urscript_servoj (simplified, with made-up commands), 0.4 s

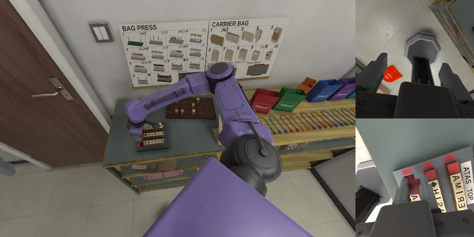R joints 98 50 65 108 -73 -71 34, 499 -180 94, 12 12 -99, 68 -73 -1, 21. L joints 152 41 54 106 98 109 -165, 427 176 406, 0 0 -100, 0 -100 0, 94. Torso joints 782. Head -46 51. Camera 103 -55 692, 44 -45 -78, -72 -69 0
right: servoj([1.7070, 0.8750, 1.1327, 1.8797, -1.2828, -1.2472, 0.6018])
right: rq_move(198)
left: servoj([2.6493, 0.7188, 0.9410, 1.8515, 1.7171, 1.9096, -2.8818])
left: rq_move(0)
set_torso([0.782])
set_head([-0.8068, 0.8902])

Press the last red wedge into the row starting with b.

right: servoj([1.6904, 0.8717, 1.1337, 1.9101, -1.2995, -1.2315, 0.4870])
right: rq_move(255)
left: servoj([2.6481, 0.7192, 0.9409, 1.8528, 1.7168, 1.9080, -2.8807])
